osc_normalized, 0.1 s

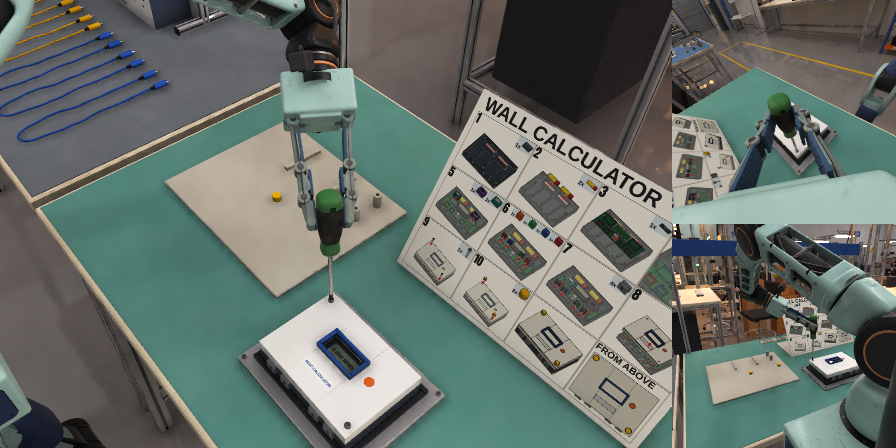R 494 -151 221, -50 -73 -46, -83 56 1, 32. Base. Camera 140 -582 790, 44 52 -73, 76 -65 0

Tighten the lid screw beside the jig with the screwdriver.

[-0.001, -0.004, 0.025, 0.003, -0.010, 0.008, 1.00, 0.000, 0.000, 0.000]
